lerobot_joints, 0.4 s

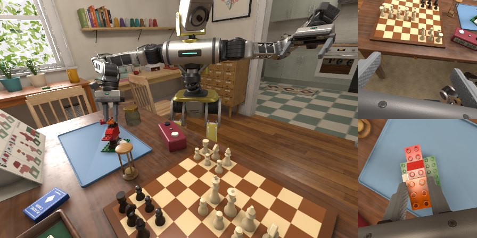R joints 68 75 -73 123 -113 71 43, 436 -297 137, 40 5 -91, 12 -99 0, 31. L joints 102 126 -71 115 -46 80 -45, 266 434 352, 62 -50 -61, -65 -76 -4, 110. Torso joints 360. Base. Camera 986 155 428, -87 -23 -43, -23 97 -6
{"right_j1.pos": 67.9, "right_j2.pos": 74.9, "right_j3.pos": -72.9, "right_j4.pos": 122.7, "right_j5.pos": -112.9, "right_j6.pos": 71.5, "right_j7.pos": 42.7, "right_grip.pos": 28, "left_j1.pos": 101.6, "left_j2.pos": 125.8, "left_j3.pos": -70.7, "left_j4.pos": 115.4, "left_j5.pos": -46.4, "left_j6.pos": 80.4, "left_j7.pos": -45.1, "left_grip.pos": 100, "t1.pos": 360.1, "forward.pos": 0.0, "left.pos": 0.0, "turn_left.pos": 0.0}

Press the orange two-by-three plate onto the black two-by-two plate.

{"right_j1.pos": 67.2, "right_j2.pos": 75.1, "right_j3.pos": -73.2, "right_j4.pos": 122.6, "right_j5.pos": -113.6, "right_j6.pos": 70.2, "right_j7.pos": 42.5, "right_grip.pos": 0, "left_j1.pos": 101.5, "left_j2.pos": 125.8, "left_j3.pos": -70.7, "left_j4.pos": 115.4, "left_j5.pos": -46.4, "left_j6.pos": 80.4, "left_j7.pos": -45.0, "left_grip.pos": 100, "t1.pos": 360.1, "forward.pos": 0.2, "left.pos": 0.0, "turn_left.pos": 0.0}
